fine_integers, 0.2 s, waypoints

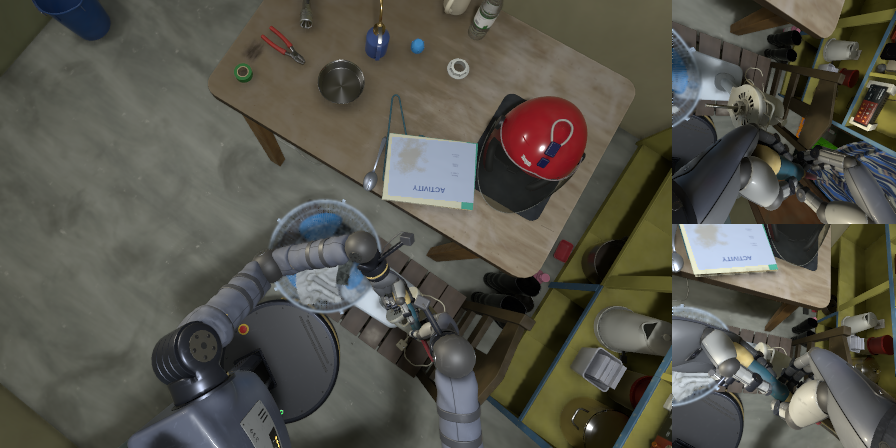R 521 25 1014, -50 -2 -87, 87 3 -50, 18, tips 15 30 124, 20 65 125, 4 61 125, -12 57 121, -27 60 109. L 520 56 1008, -6 -99 9, -34 10 94, 17, tips 16 -29 123, 23 -62 124, 6 -60 123, -10 -40 61, -21 -40 55. Camera 413 237 1897, 5 12 -99, 89 -45 -1
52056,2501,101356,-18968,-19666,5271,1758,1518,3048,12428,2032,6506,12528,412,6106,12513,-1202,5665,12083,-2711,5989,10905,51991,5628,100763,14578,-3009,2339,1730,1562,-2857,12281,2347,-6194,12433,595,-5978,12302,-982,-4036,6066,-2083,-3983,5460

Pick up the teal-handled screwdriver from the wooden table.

52054,2518,101390,-18953,-19673,5254,285,1516,4450,11978,2018,5507,12227,407,5756,12364,-1124,5440,11981,-2714,6059,10906,51977,5588,100777,14575,-3018,2338,191,1762,-5357,11381,2147,-4594,11933,595,-4878,11902,-985,-4037,5823,-2079,-3983,5280
